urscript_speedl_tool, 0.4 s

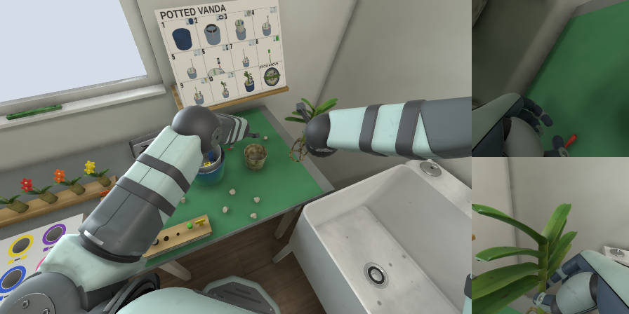R 229 413 437, -24 71 66, 94 0 35, 1, tips 13 29 104, 13 47 106, 5 38 53, -8 36 47. L -28 608 560, -7 100 -3, 26 -1 -97, 9, tips 15 -24 91, 15 -54 91, 6 -36 62, -8 -34 55. Base. Head 15 51. Camera 1446, 0 78 62, 100 0 0

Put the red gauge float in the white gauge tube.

speedl(in_tool([0.000, 0.000, 0.000, 0.00, 0.00, 0.00]), a=5) # right
rq_move(255) # right
set_thumb([0.000, 0.000, 0.000]) # right
set_index([0.000, 0.000, 0.000]) # right
set_middle([0.000, 0.000, 0.000]) # right
set_ring([0.000, 0.000, 0.000]) # right
speedl(in_tool([-0.003, 0.007, 0.064, 0.00, 0.00, 0.00]), a=5) # left
rq_move(227) # left
set_thumb([0.000, 0.000, 0.000]) # left
set_index([0.000, 0.000, 0.000]) # left
set_middle([0.000, 0.000, 0.000]) # left
set_ring([0.000, 0.000, 0.000]) # left
set_base([0.000, 0.000, 0.000])
set_head([0.00, 0.00])
